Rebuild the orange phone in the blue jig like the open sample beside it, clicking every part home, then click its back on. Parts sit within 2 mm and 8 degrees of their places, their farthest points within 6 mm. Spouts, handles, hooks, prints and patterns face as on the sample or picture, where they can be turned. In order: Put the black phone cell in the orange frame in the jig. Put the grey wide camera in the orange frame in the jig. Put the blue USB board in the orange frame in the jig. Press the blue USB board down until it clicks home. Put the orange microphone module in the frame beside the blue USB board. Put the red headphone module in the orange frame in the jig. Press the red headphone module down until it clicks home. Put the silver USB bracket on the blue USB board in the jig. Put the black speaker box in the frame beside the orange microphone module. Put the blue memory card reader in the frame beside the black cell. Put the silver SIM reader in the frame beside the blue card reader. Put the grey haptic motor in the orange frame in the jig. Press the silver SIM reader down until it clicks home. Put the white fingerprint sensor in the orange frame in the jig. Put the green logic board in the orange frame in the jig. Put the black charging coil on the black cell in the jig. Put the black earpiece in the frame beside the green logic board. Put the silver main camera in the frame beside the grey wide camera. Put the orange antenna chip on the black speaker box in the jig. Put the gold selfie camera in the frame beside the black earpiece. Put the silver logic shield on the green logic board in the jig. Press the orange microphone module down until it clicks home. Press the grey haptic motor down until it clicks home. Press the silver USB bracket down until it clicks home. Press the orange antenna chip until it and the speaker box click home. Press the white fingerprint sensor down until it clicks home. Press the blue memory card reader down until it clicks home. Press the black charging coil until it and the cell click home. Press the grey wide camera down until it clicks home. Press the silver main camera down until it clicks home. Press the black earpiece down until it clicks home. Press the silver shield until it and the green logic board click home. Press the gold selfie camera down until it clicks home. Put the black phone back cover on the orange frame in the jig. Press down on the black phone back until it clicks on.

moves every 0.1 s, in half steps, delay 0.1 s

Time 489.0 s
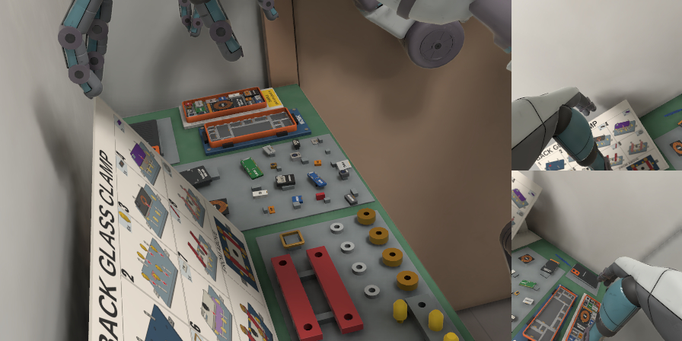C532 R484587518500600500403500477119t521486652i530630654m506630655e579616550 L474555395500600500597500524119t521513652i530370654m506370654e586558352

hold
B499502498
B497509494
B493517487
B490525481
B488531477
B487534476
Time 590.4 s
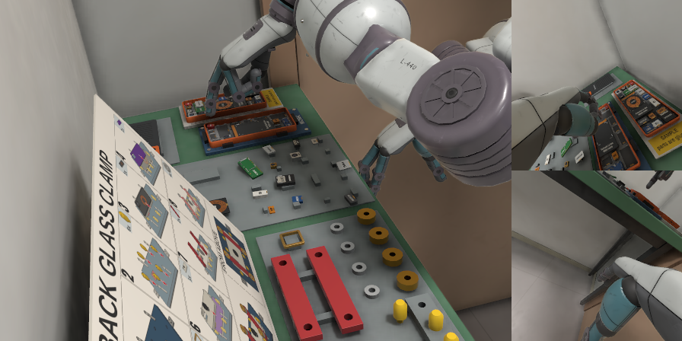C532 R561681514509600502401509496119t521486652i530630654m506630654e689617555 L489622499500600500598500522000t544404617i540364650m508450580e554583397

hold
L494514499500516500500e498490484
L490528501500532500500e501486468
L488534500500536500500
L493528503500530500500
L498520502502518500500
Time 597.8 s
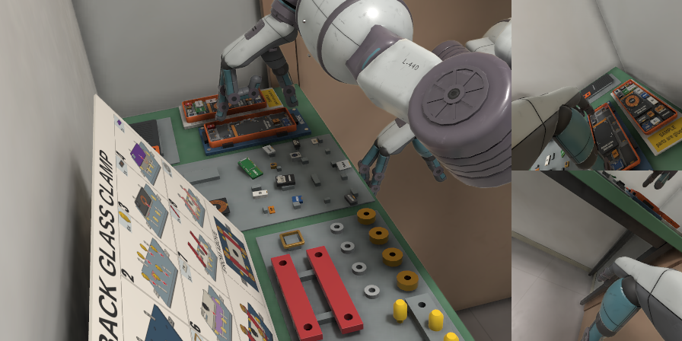C532 R561681514509600502401509496119t521486652i530630654m506630654e689617555 L490622499500600500599500516070t521505653i521382656m509446593e555582394

L513494492502526500500t500490499e502486458
L518496488502530500500t500491500i500505499
L520496487500532500500t500491498i500507500
L520498487502534500500t501490492i500510496
L520500487502536500500t502488484i500511491
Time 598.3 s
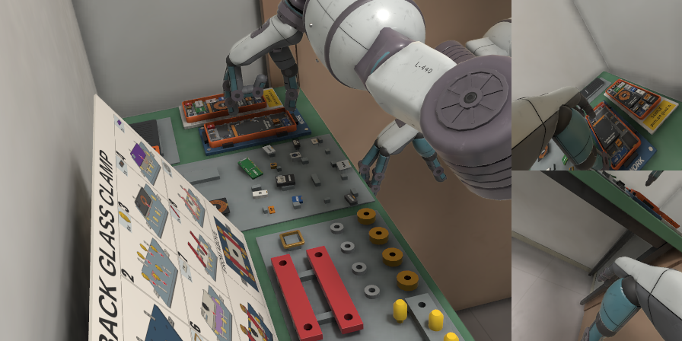C532 R561681514509600502401509496119t521486652i530630654m506630654e689617555 L494621497499600500600501495051t521490653i522391655m509446593e556579385

L522502485502538498500t503490482i502510485
L520500485502538498500t502493487i503509484e510474447
L520500487502538500500t501494494i503509489
L520500487502538500500t500492498i502509495
L522502487502538500500t499490500i501510499
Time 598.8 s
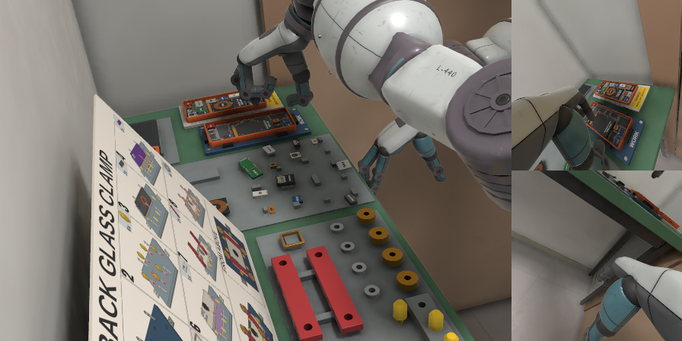C532 R561681514509600502401509496119t521486652i530630654m506630654e689617555 L499621494498600501592502460026t525474633i525410635m509446593e559573371

L522498485502538500500t499493500i501511500
L522500485500538500500t500496500i501505500
L520502485500536498500t500495500i500505500
L520504487502536498500t500504500i500501500
L520502487502538500500t500502499i500504499m500500498e503466466
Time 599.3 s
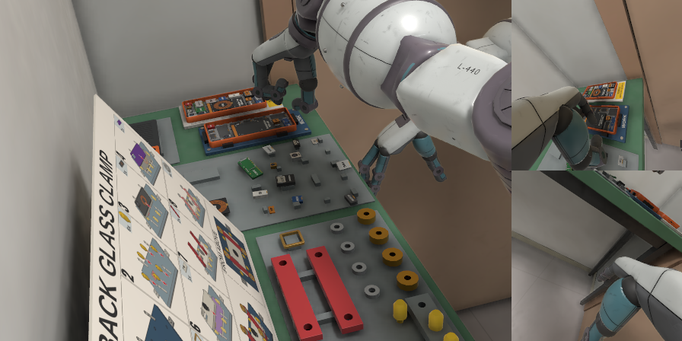C532 R561681514509600502401509496119t521486652i530630654m506630654e689617555 L504621491498600501576502435011t524465633i526420635m509446593e561568363

L520504487502538500500t500502500i500501500m500500501e500464470
L518506486502536500500t500497500m500500501
L518510486500536500500t500496501
L516512488500534500500t500495500
L513512492500532498500t500499500i500501500
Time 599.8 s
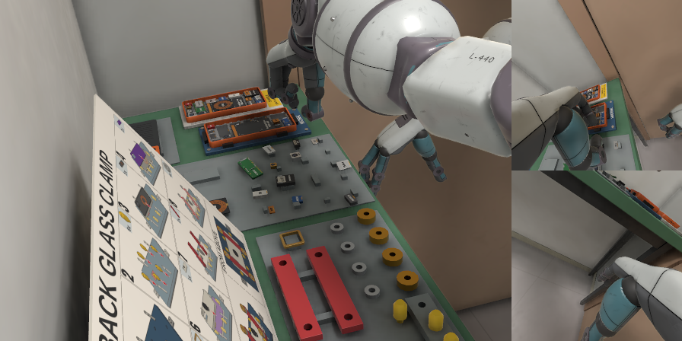C532 R561681514509600502401509496119t521486652i530630654m506630654e689617555 L509622488498600503552503415010t524465633i526423635m509446593e562561356

L509514493500526498500t501498498i501504498m500500497
L507512495500524500500t500499500i500500501m500499500
L505512497500518500500t500498500i500501500m500500499
L503508496502514500500i500498501m500500502
L504508499i500499500m500500501
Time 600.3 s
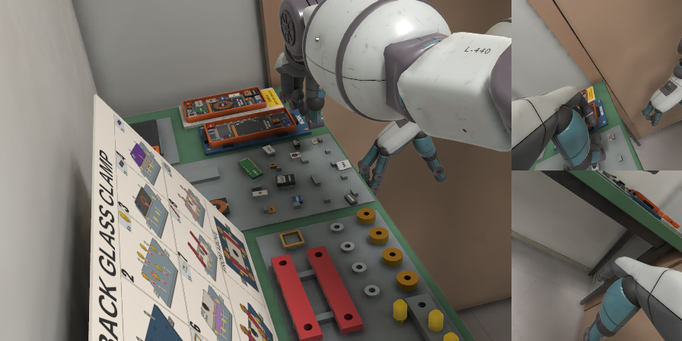C532 R561681514509600502401509496119t521486652i530630654m506630654e689617555 L512625486498600503531503405006t524461633i527424635m509445592e560557354

L505508497500504500500
hold
hold
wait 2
L500502500
L502510502
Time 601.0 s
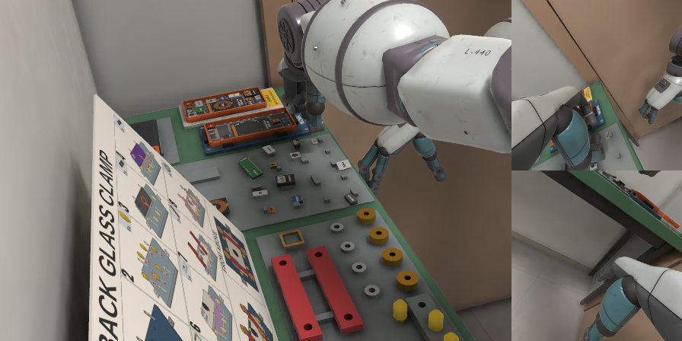C532 R561681514509600502401509496119t521486652i530630654m506630654e689617555 L512627486498600503527504404006t524461633i527423635m509446593e561557354

L508528503500500498500
L509540505e501514506
L508544503
L504536503
L504528501500502500500
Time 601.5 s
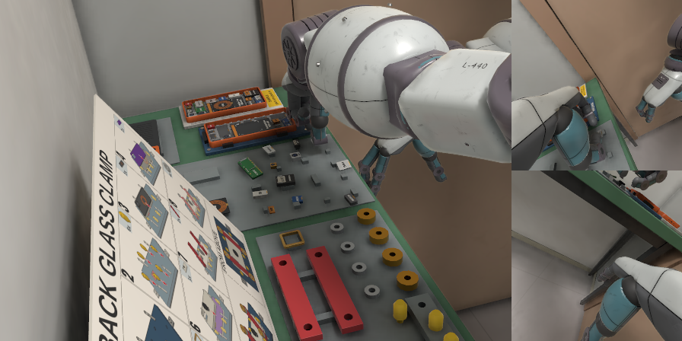C532 R561681514509600502401509496119t521486652i530630654m506630654e689617555 L514635486499600503527504404006t524461633i527423635m509446593e561561355

L502516500
hold
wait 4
L500498500
hold
hold
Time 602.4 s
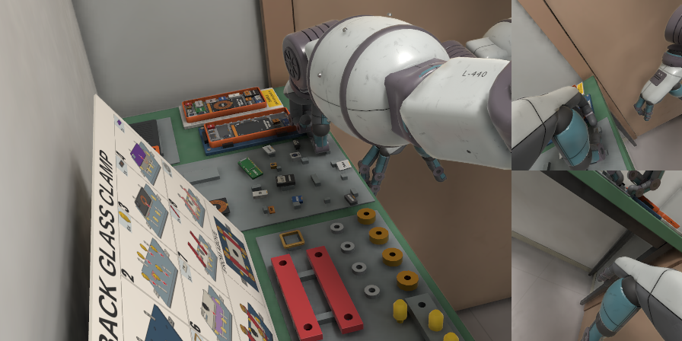C532 R561681514509600502401509496119t521486652i530630654m506630654e689617555 L514637487499600503526504404006t524461633i527423635m509446593e562562356

hold
Lt500498500i500502500
Lt500495500i500505500
hold
Lt500496500i500505500
Lt500501500i500501500
Lt501499498i501503498m500500497
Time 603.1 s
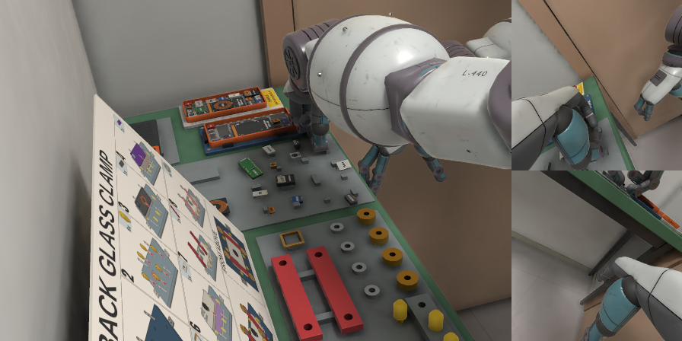C532 R561681514509600502401509496119t521486652i530630654m506630654e689617555 L514637487499600503526504404001t524458634i527426636m509446593e562562356

Lm500501496
Lt501497499i501503499
Lt500496499i500503499m500500496
Lm500500496
Lm500500496
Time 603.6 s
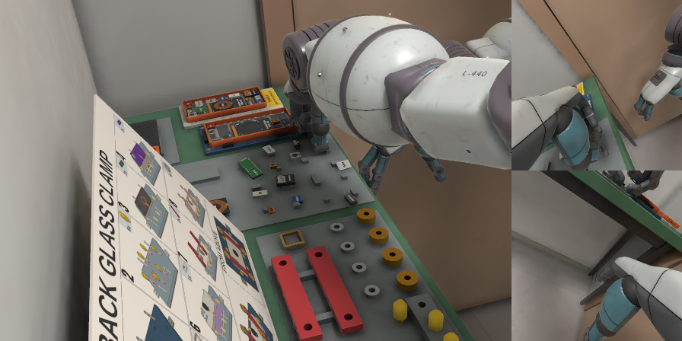C532 R561681514509600502401509496119t521486652i530630654m506630654e689617555 L514637487499600503526504404001t524458633i527427636m509446589e562562356

hold
L498482502m500499497
L498452502
L489426517500498500500
L476422537
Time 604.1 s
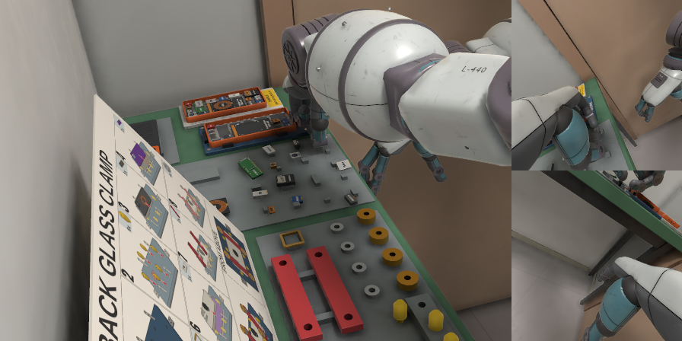C532 R561681514509600502401509496119t521486652i530630654m506630654e689617555 L514631487499600504526504404002t524458633i527427636m509445583e560559355

L463442559500498500500
L456470566500498500500e453492562
L461496563e461500561
L465504549500498500500
L477508533
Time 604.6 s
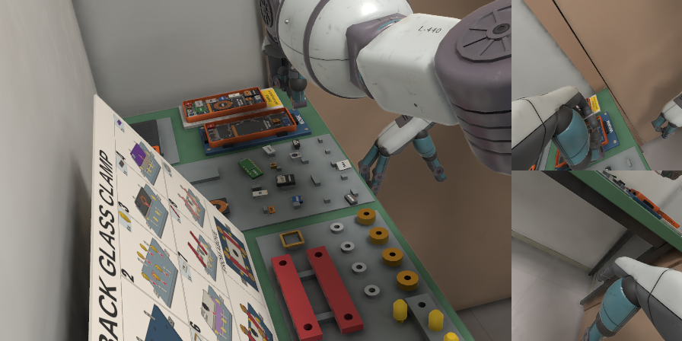C532 R561681514509600502401509496119t521486652i530630654m506630654e689617555 L505621501500600503528503404002t524458633i527427636m509445583e550557369

L487508518500498502500
L495506509
hold
hold
hold
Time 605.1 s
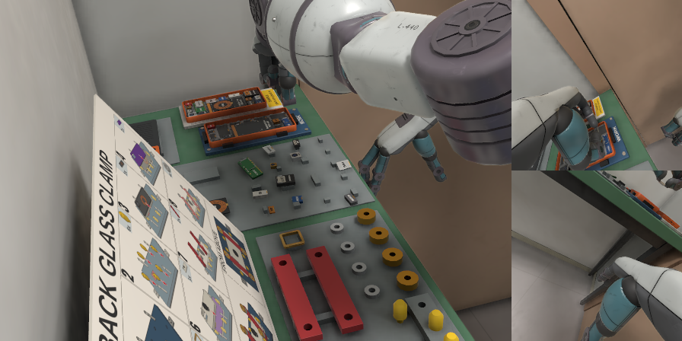C532 R561681514509600502401509496119t521486652i530630654m506630654e689617555 L502623505499600503529503404002t524458633i527427636m509445583e549558372

L500518498
L500536498
L500548498
L500542500
L500532500
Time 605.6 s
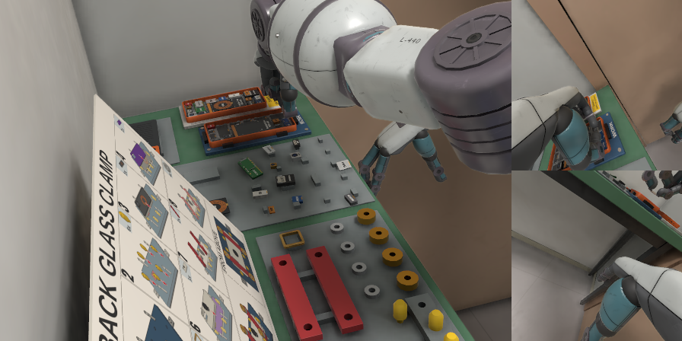C532 R561681514509600502401509496119t521486652i530630654m506630654e689617555 L502631504499600503529503404002t524458633i527427636m509445583e551562373

L502522500
hold
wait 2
Lt500498499i500502499
Lt500499500i500501500
Lt500501500i500499500
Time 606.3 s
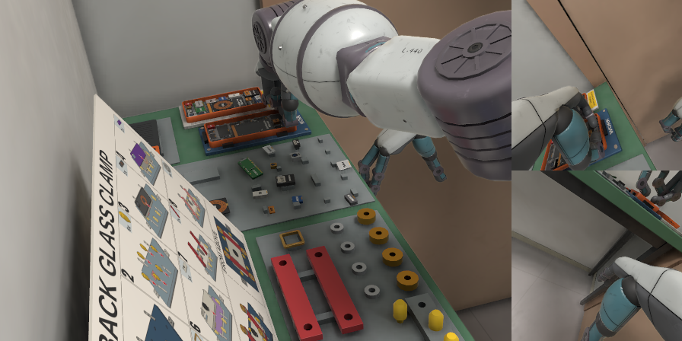C532 R561681514509600502401509496119t521486652i530630654m506630654e689617555 L503633504499600503529503404002t524458633i527427636m509445583e551563373

hold
Lt500502500i500498500
Li500497500m500500504
Lt500501500m500501506
Lm500500507
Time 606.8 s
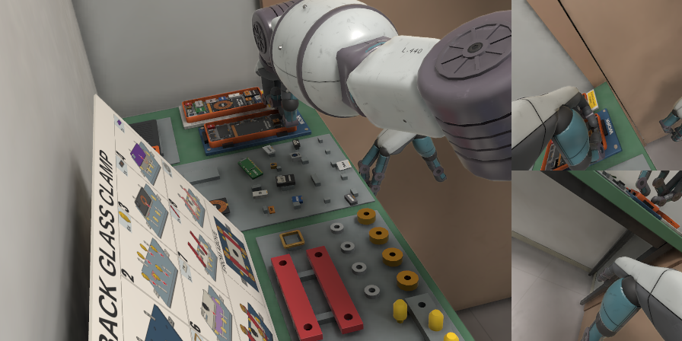C532 R561681514509600502401509496119t521486652i530630654m506630654e689617555 L503633504499600503529503404004t524460633i527425636m509445584e551563373

L500490500m500500506
L500472500
L500458500t500499500e491478493
L500460500e491476493
L500472500m500500501
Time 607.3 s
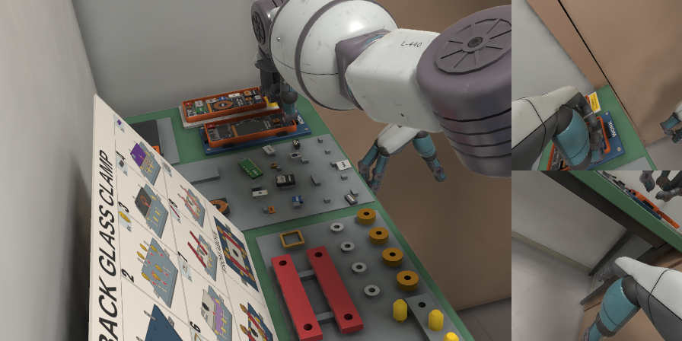C532 R561681514509600502401509496119t521486652i530630654m506630654e689617555 L502628504499600504529504404005t524460633i527424636m509446592e550561372

L500480500
L500488500
hold
hold
hold
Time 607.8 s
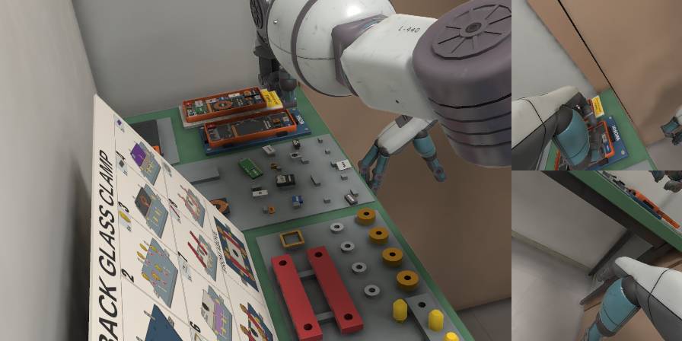C532 R561681514509600502401509496119t521486652i530630654m506630654e689617555 L502624504499600503529504404004t524459633i527424636m509446593e549558372

L501492480500482500500t500502500i499499500
L501482454500460498500t500505500i499495500
L499482421500438498500t500509500i499492500
L498490401500424498500i499493499
L500498389498414498500
